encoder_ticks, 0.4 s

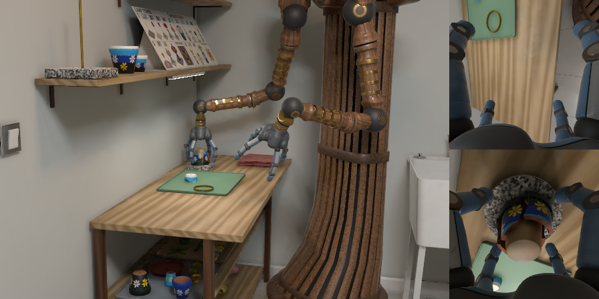R joints -69 -33 87 83 33 -82 -147, 402 -651 857, -1 0 -100, -58 82 1, 140, tips 0 -80 178, 80 0 179, 0 79 179, -80 0 179. L joints -34 -15 37 117 46 -94 7, 476 145 1012, 14 -60 -79, -99 -5 -13, 195, tips 0 110 179, 110 0 179, 0 -110 179, -110 0 179. Torso joints 632. Base. Camera 1568 2061 1459, -43 -88 -18, -90 43 1
1258,1678,3037,2989,2422,1109,375,140,0,-80,178,80,0,179,0,79,179,-80,0,179,1663,1878,2471,3380,2572,980,2124,195,0,110,179,110,0,179,0,-110,179,-110,0,179,632,0,0,2048

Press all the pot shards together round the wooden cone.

1253,1679,3038,2980,2421,1118,375,121,0,-68,178,70,0,179,0,69,179,-70,0,179,1663,1879,2471,3380,2572,980,2124,195,0,110,179,110,0,179,0,-110,179,-110,0,179,632,0,0,2048
